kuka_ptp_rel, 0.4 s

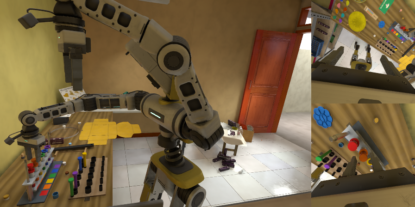R joints 81 40 -87 55 85 -85 -29, 568 -348 173, -1 -1 -100, 69 -72 1, 40. L joints 150 -1 -137 44 -21 112 -149, 440 77 611, 0 0 -100, 0 -100 0, 110. Torso joints 461. Base. Camera 517 573 693, -55 -79 -27, -83 56 7

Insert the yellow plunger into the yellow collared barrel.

R: PTP_REL {A1 -0.12, A2 14.95, A3 1.81, A4 23.39, A5 -0.14, A6 -2.74, A7 8.29}
L: PTP_REL {A1 -0.13, A2 -0.02, A3 -0.03, A4 -0.18, A5 -0.03, A6 0.06, A7 -0.09}
